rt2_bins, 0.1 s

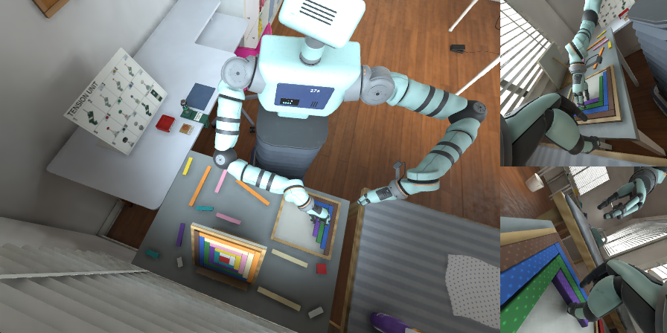R 476 141 29, 39 20 -90, 21 93 30, 19, tips 12 17 104, 13 61 106, 6 37 59. L 397 280 132, 1 0 -100, -42 91 0, 19, tips 12 -17 105, 13 -61 106, 5 -37 62. Base. Camera 667 -115 940, -40 -5 -91, -12 99 0

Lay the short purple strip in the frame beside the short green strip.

0 128 128 128 128 128 128 197 128 128 128 128 128 128 128 128 128 128 128 128 128 128 128 194 128 128 128 128 128 128 128 128 128 128 128 128
